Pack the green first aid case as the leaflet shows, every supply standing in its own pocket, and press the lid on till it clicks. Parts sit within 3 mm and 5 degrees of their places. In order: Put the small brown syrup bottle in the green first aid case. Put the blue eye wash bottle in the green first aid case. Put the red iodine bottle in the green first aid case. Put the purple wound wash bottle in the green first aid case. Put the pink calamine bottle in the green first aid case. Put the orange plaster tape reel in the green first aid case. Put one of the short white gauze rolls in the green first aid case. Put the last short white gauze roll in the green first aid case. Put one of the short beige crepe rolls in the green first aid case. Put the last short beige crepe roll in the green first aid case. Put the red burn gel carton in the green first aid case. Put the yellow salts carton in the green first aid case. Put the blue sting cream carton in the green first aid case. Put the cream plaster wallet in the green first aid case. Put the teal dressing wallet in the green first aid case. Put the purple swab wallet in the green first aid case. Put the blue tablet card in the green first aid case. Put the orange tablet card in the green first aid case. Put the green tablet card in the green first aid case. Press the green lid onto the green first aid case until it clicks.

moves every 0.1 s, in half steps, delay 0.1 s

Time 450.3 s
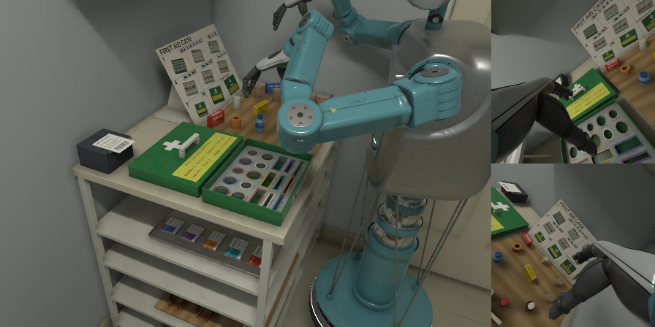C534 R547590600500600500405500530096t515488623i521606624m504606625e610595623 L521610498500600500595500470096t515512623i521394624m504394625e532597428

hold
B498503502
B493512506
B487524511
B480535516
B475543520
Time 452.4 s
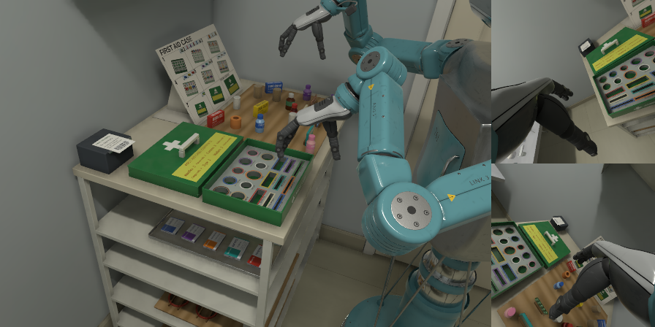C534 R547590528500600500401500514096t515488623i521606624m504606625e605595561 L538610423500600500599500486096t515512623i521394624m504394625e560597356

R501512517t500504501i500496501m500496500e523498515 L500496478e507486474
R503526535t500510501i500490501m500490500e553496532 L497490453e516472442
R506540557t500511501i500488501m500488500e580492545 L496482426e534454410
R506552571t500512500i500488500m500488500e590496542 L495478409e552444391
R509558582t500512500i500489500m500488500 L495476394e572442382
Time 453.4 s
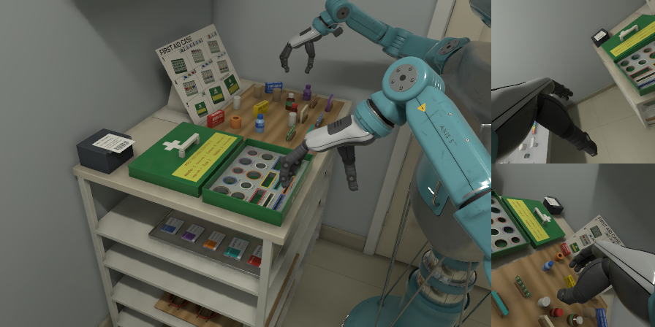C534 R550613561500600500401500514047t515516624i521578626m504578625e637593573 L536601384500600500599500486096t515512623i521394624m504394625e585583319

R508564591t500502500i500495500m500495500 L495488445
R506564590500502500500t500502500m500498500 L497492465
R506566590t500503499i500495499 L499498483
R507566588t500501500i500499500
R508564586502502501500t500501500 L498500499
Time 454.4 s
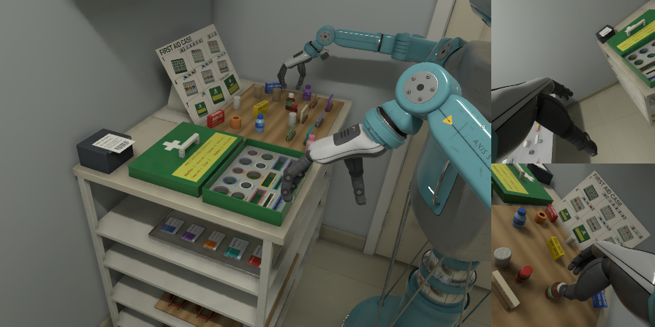C534 R553645602500600500401500516034t515522624i521571626m504571625e643596573 L536599373500600500599500486096t515512623i521394624m504394625e595581313

hold
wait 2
R500500500
hold
hold
R503514502
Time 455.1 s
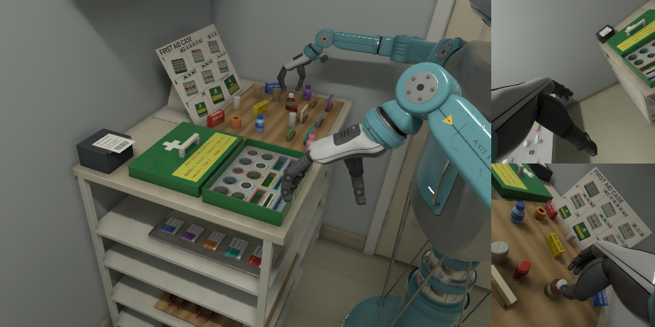C534 R553646603500600500401500516034t515522624i521571626m504571625e643597573 L536599373500600500599500486096t515512623i521394624m504394625e595581313

R507526504499502502500
R507534504
R503532502500500500500
R502524501
R500516500
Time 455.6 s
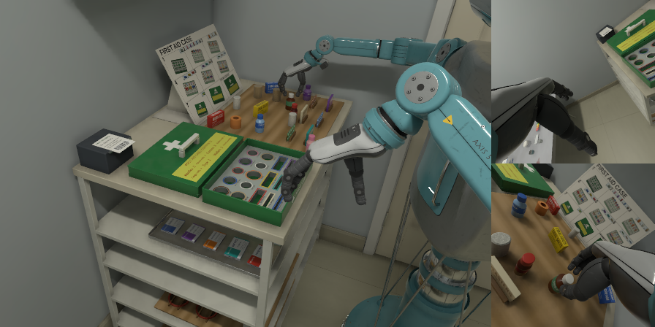C534 R554653604500600500401500517034t515522624i521571626m504571625e643599573 L536599373500600500599500486096t515512623i521394624m504394625e595581313

hold
hold
hold
Rt500505501i501497501m499497501
Rt500506500i501496500m499495499
Rt500507500i501496500m500495499
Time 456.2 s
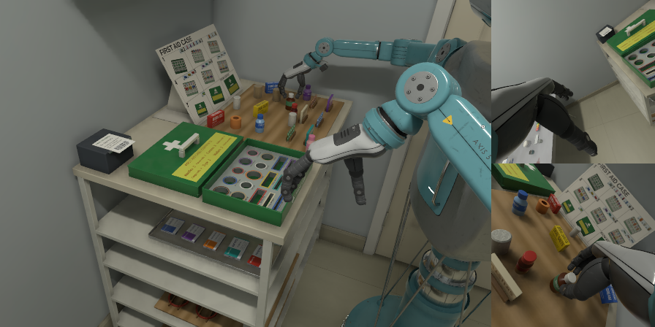C534 R554654604500600500401500517031t515524625i522570626m504570626e643600572 L536599373500600500599500486096t515512623i521394624m504394625e595581313

Rt500508500i500494499m500494499
Rt501508499i500495499m500495499
Rt501508499i500495499m500495499
Rt501509499i500495499m500495499
Rt501509498m501495499
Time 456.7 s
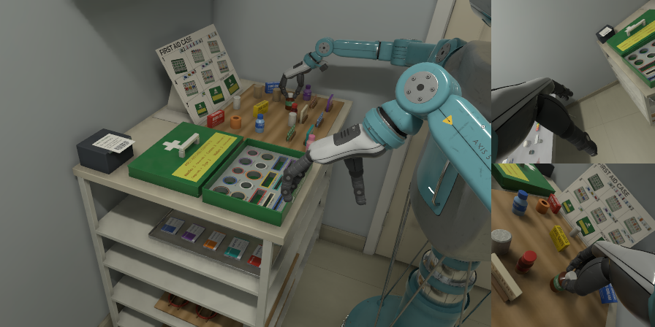C534 R554654604500600500401500517015t516533624i522563625m503563624e643600572 L536599373500600500599500486096t515512623i521394624m504394625e595581313

Rt500511497i500496500
Rt499511497
Rt498511497
Rt498511497i499495499
hold
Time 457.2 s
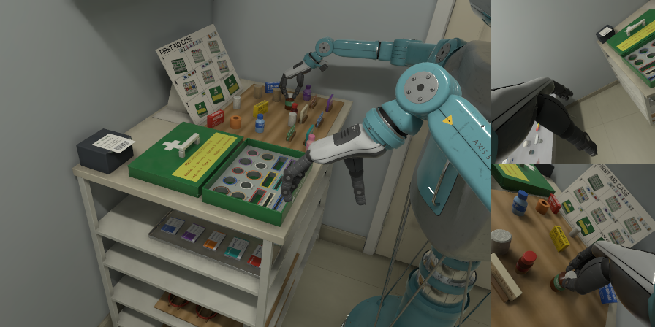C534 R554654604500600500401500517013t515535625i523563626m504563625e643600572 L536599373500600500599500486096t515512623i521394624m504394625e595581313

R501490498
R499468497
R493444486
R485430469
R475430443
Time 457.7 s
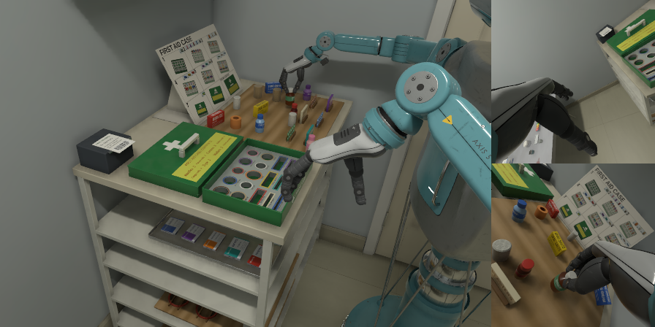C534 R553646602500600500401500517013t514535625i522563626m504563625e644597573 L536599373500600500599500486096t515512623i521394624m504394625e595581313

R466444421
R458460406
R455476397
R453488393
R453494393
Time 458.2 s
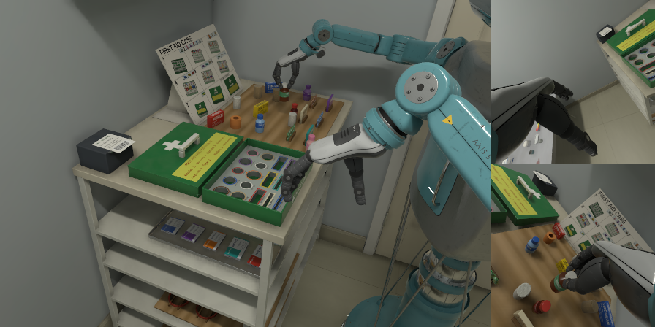C534 R543635579500600500401500517013t514535625i522563626m504564625e640597573 L536599373500600500599500486096t515512623i521394624m504394625e595581313

R453498393
R454500391
R454500391
R453500393
R453500393
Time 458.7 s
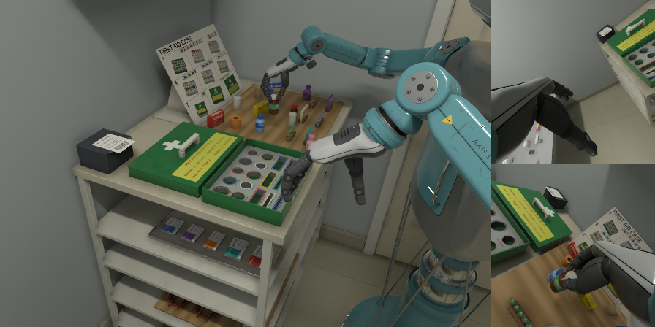C534 R531635550500600500401500517013t514535625i522563626m504564625e624608566 L536599373500600500599500486096t515512623i521394624m504394625e595581313

R453500393
R453498393
R453498393
R453500393
R454500391e432502436
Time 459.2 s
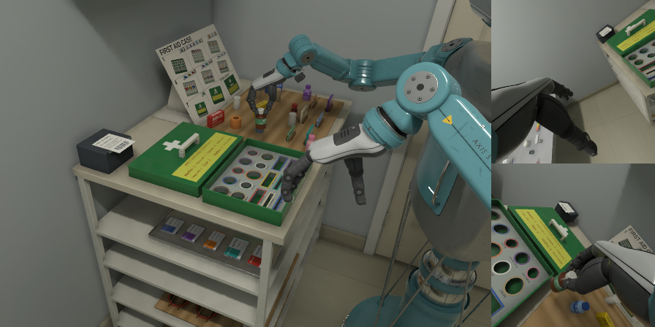C534 R519635522500600500401500517013t514535625i522563626m504564625e604614552 L536599373500600500599500486096t515512623i521394624m504394625e595581313

R454500391
R454500394
R454498394
R453498393
R453502393
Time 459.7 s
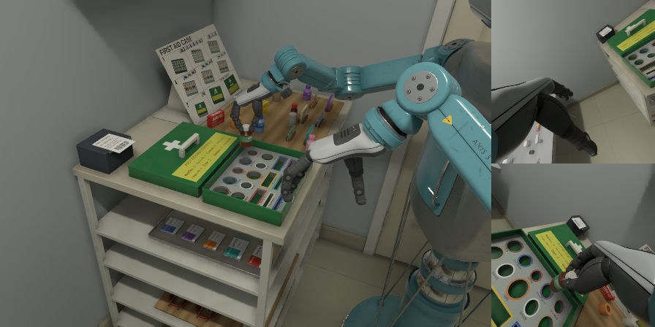C534 R505635491500600500401500517013t514535625i522563626m504564625e584612528 L536599373500600500599500486096t515512623i521394624m504394625e595581313

R453506393
R456514395
R457522398
R463536414
R472548437e490482441
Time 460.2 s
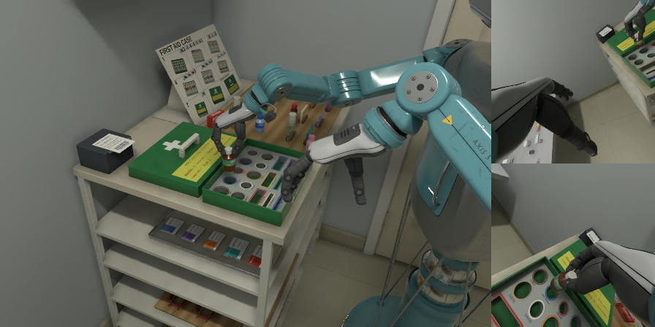C534 R495638466500600500401500517013t514535625i522563626m504564625e576608507 L536599373500600500599500486096t515512623i521394624m504394625e595582313

R483550463e494484472
R493540486e497492493
R498528499e499500504
hold
hold
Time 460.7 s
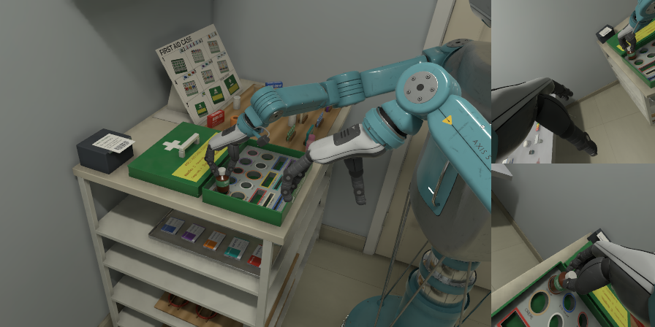C534 R492648459500600500401500517013t514535625i522563626m504564625e575605499 L536599373500600500599500486096t515512623i521394624m504394625e595581313

R500500500
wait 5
R499502502499500502500
R498506503498500503500
R499512504
R499516502
